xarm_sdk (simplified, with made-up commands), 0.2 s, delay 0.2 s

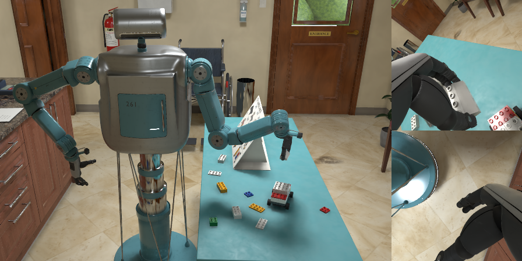R -3 -303 766, -73 41 -55, 45 -33 -83, 96, tips 15 -12 123, 21 106 124, 4 106 125. L 81 616 926, 1 0 -100, 93 -37 1, 57, tips 14 -11 125, 21 -83 125, 4 -84 125. Base. Camera 1617 286 1707, -92 -4 -40, -4 100 0
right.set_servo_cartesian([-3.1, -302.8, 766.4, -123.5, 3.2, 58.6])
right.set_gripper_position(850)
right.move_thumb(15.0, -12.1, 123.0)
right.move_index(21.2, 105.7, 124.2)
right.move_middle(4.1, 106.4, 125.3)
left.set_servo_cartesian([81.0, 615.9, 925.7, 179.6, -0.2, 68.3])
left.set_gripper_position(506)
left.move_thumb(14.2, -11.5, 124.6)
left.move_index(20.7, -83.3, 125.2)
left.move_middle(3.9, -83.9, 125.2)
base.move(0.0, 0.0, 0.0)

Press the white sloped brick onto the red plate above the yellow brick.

right.set_servo_cartesian([-3.3, -302.7, 766.6, -123.5, 3.2, 58.6])
right.move_thumb(15.0, -12.0, 123.1)
right.move_index(21.2, 105.6, 124.3)
right.move_middle(4.0, 106.3, 125.3)
left.set_servo_cartesian([86.8, 616.0, 898.4, 179.8, -0.4, 101.2])
left.set_gripper_position(374)
left.move_thumb(17.9, -49.9, 114.7)
left.move_index(20.1, -56.4, 120.3)
left.move_middle(4.2, -70.0, 122.4)
base.move(0.2, 0.0, 0.0)
